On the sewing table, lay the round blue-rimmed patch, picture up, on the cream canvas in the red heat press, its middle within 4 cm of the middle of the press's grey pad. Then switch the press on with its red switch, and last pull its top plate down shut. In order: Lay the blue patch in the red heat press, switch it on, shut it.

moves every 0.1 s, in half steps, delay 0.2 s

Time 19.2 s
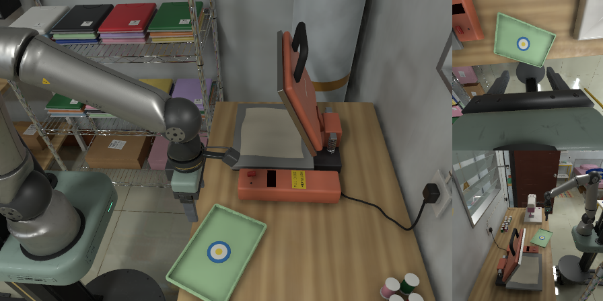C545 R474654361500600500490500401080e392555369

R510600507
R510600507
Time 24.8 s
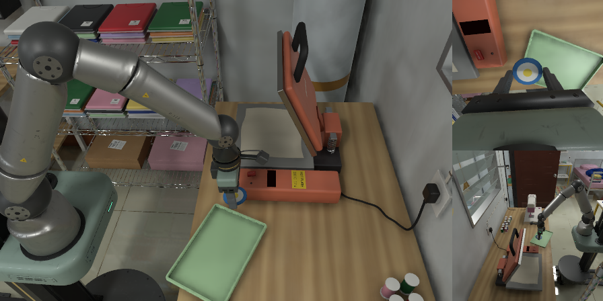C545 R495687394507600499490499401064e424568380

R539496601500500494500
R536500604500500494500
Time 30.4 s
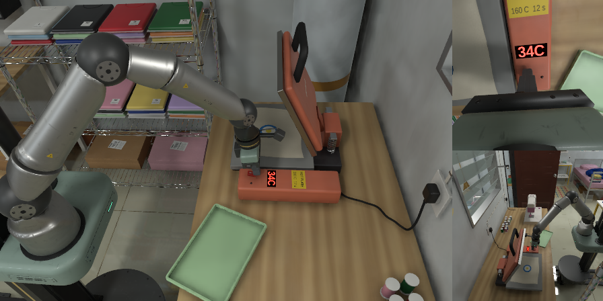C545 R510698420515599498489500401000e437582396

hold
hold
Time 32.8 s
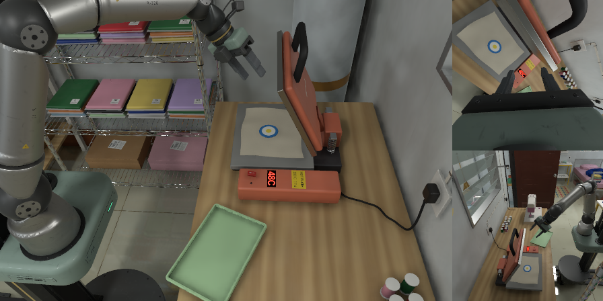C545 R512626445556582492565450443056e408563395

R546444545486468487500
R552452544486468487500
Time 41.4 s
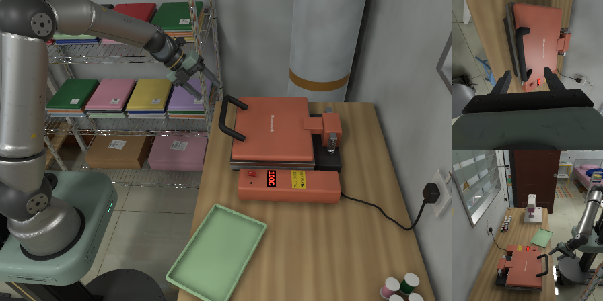C545 R477659473561579494578438492070e400566410

hold
hold
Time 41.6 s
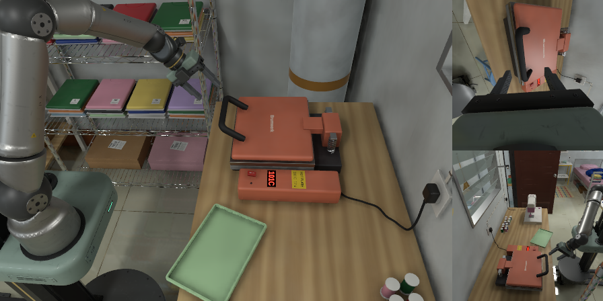C545 R477659473561579494578438492070e400566410

hold
hold
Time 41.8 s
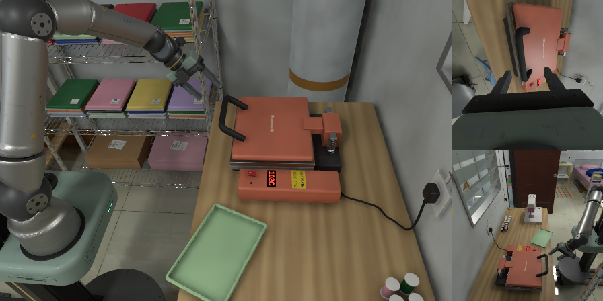C545 R477659473561579494578438492070e400566410

hold
hold
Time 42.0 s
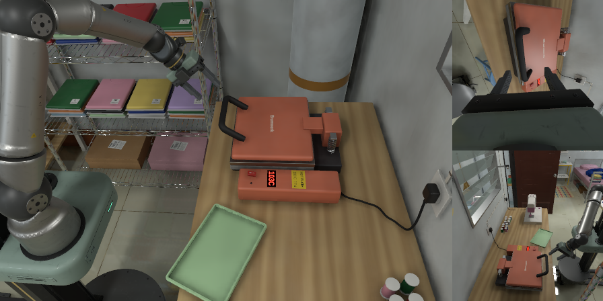C545 R477659473561579494578438492070e400566410

hold
hold
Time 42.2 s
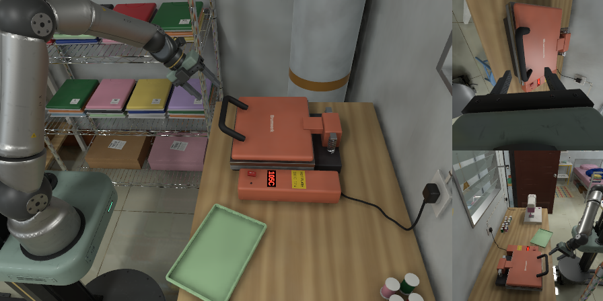C545 R477659473561579494578438492070e400566410

hold
hold
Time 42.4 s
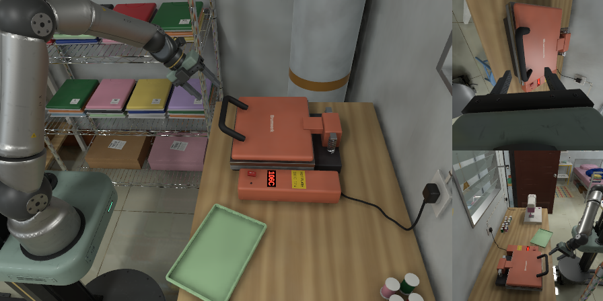C545 R477659473561579494578438492070e400566410

hold
hold
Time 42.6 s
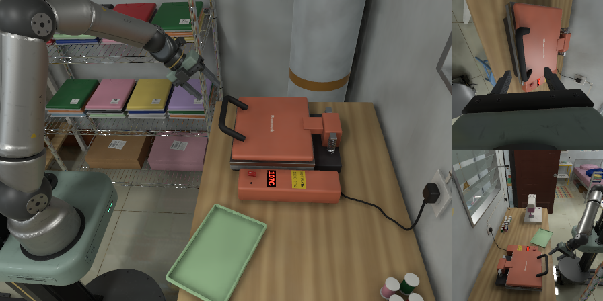C545 R477659473561579494578438492070e400566410

hold
hold
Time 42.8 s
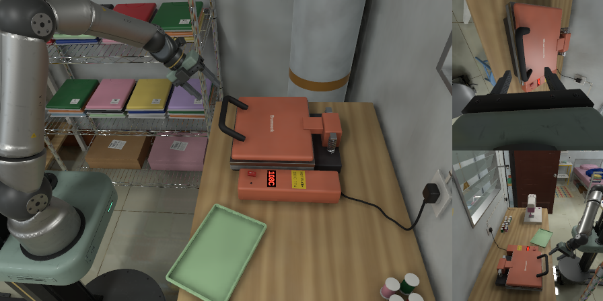C545 R477659473561579494578438492070e400566410

done
